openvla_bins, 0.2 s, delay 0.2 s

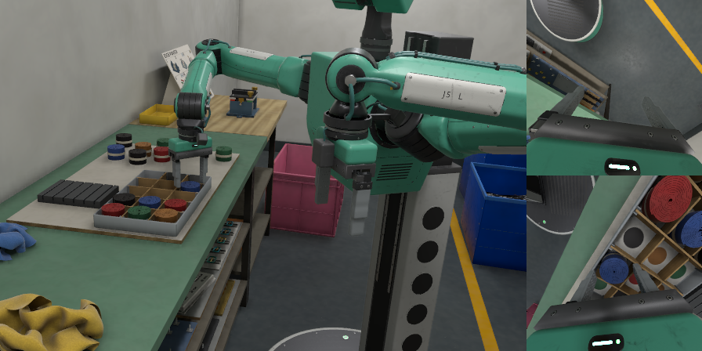R -202 13 1498, -5 94 34, -80 16 -57, 69. L 115 54 835, -5 94 34, 32 34 -89, 110. Base. Camera 594, 5 -94 -34

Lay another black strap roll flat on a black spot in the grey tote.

108 112 153 128 128 128 160 128 128 128 128 128 128 255 128 128 128
